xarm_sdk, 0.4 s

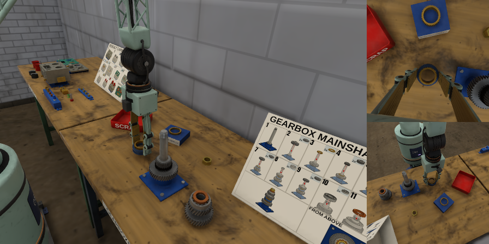R 530 6 50, 0 0 -100, 0 -100 0, 73. Camera 169 -640 578, 58 65 -50, 76 -64 5
arm.set_servo_cartesian([530.5, 6.2, 50.0, 180.0, 0.2, 0.1])
arm.set_gripper_position(353)

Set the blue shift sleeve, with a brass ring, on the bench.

arm.set_servo_cartesian([530.6, 5.3, 26.8, 179.9, -0.1, 0.1])
arm.set_gripper_position(306)
